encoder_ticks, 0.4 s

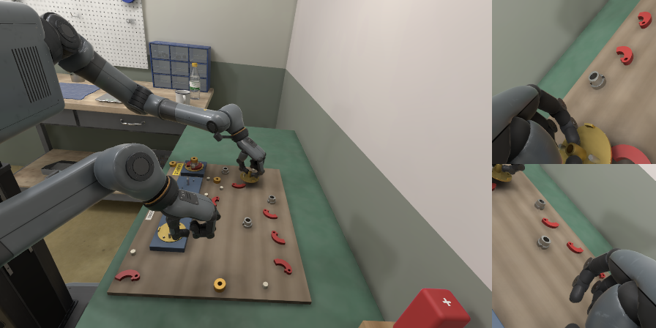R joints 16 53 -41 129 25 -70 45, 502 -140 107, 0 0 -100, 95 30 0, 12, tips 17 27 108, 26 66 109, 6 44 75, -13 40 66. L joints 27 39 -32 90 41 -55 10, 651 207 45, 2 -1 -100, -91 42 -2, 3, tips 17 -31 107, 25 -57 109, 6 -44 69, -13 -41 61. Torso joints 743. Base. Camera 558 -513 512, 8 86 -51, 99 -4 10
2230,2648,1587,3515,2328,1254,2555,12,17,27,108,26,66,109,6,44,75,-13,40,66,2355,2491,1682,3074,2514,1417,2157,3,17,-31,107,25,-57,109,6,-44,69,-13,-41,61,743,0,0,2048

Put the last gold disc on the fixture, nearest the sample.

2231,2648,1587,3513,2328,1255,2555,12,17,27,108,26,66,108,6,44,75,-13,41,66,2157,2406,1656,3388,2041,1086,2703,0,18,-36,106,25,-52,106,6,-44,65,-13,-43,58,744,0,0,2048
